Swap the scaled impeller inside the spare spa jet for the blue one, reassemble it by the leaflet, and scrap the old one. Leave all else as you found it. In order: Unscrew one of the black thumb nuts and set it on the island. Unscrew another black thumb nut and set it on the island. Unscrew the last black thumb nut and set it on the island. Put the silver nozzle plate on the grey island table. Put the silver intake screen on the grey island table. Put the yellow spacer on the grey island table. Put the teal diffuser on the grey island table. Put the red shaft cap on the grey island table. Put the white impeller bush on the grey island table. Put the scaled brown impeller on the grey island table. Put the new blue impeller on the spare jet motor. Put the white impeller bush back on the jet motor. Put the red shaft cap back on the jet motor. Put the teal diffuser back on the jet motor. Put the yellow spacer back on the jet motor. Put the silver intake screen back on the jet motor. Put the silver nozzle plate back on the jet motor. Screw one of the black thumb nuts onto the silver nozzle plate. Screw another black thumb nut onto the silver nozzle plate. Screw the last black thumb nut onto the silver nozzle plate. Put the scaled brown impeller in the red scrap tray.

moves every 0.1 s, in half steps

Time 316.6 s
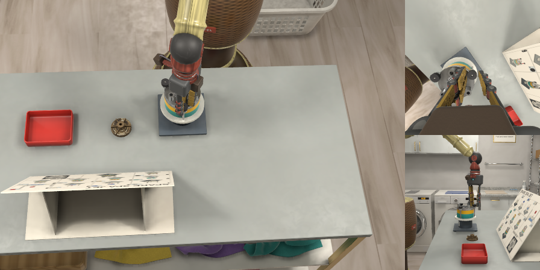C564 R504844439500600500464500407032e519713525

R500496503500382500500
R500496503498382499500
R499498502500380500500
R497496503500380500500
R500496503500382500500
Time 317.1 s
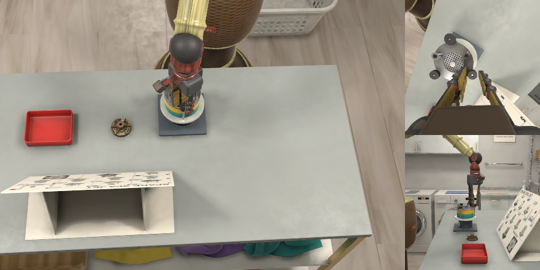C564 R504843440500600500569500427032e519713525

R499496502500390500500
R499498502500430500500
hold
R499496504
R499496504
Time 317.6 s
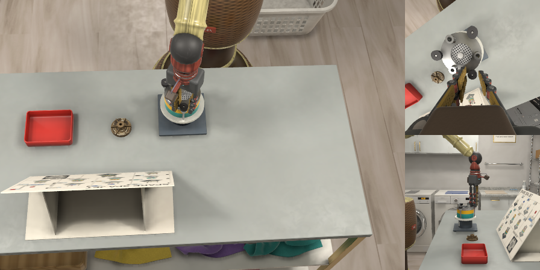C564 R504843440499600500592500461032e519713525

hold
hold
R499498502500500500483
hold
hold
R500496503498510499500
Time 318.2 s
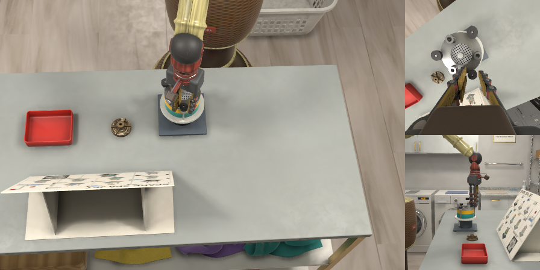C564 R504844439499600500592501461031e519713525

R500496503498552499500
R497496503500594500500
R497496503500614500500
R497496503500618500500
R497496503500620500500
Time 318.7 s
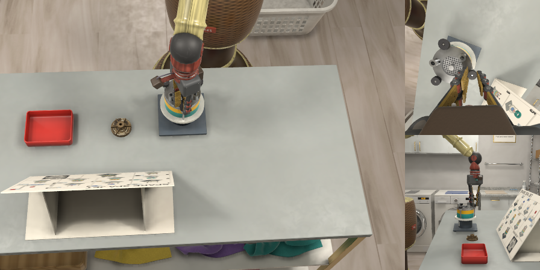C564 R504844439500600500535500406022e519713525

R497496503500620500500
R497496503500618500500
R499496504500618500500
R500496503500618500500
R500496503500620500500
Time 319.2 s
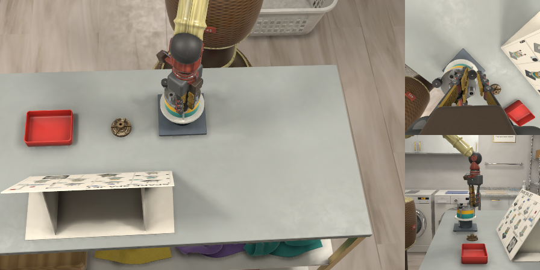C564 R504844439500600500431500428022e519713525

R500496503500620500500
R500496503500618500500
R500496503500618500500
R500496503500618500500
R500496503500618500500
